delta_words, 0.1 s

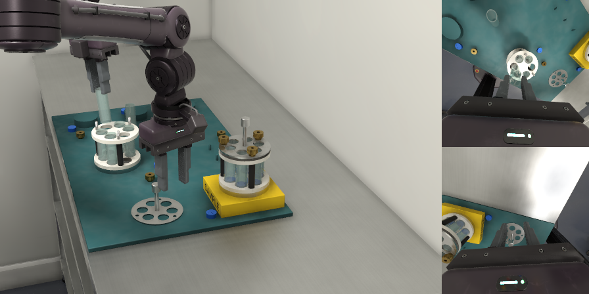R -86 617 1117, -1 100 0, -78 -1 -63, 35. L -264 562 1437, 10 99 -9, 74 -14 -66, 25. Base. Camera 748, 0 44 90, 100 0 0

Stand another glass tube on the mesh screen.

R away 1 L down 6 away 1 tipaway 0 close 9 B500500500
